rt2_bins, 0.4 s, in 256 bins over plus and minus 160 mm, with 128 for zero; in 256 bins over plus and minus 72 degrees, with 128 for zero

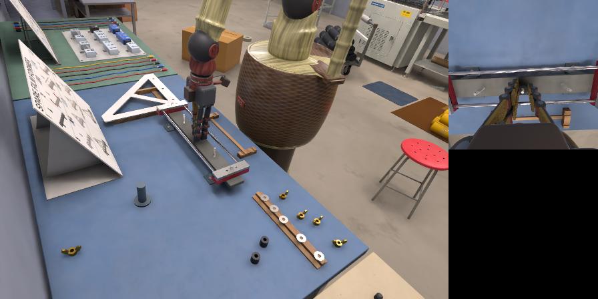R 441 180 67, 0 0 -100, 19 -98 0, 20. Base. Camera 702 879 605, -36 -69 -63, -92 38 11

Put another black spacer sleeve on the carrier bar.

0 128 128 133 128 128 128 202 128 128 128
